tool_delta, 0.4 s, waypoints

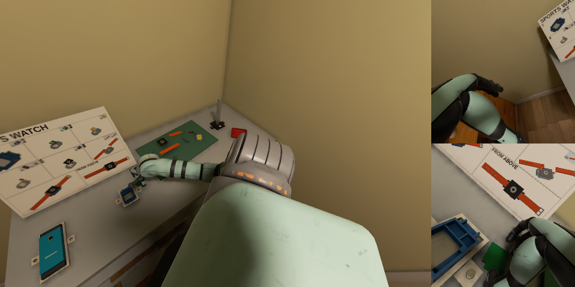R -330 640 328, -15 97 -19, -76 0 65, 32, tips 13 9 91, 13 70 92, 6 36 62. L -513 183 -209, 0 100 0, 92 0 -39, 81, tips 13 10 103, 18 -89 104, 3 -90 105. Base. Head -67 46. Camera 1440, 4 74 68, 100 -6 0

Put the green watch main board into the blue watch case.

R502494495500500500501t500499501i500501500m500500500 L500500500 B500500500 E501500
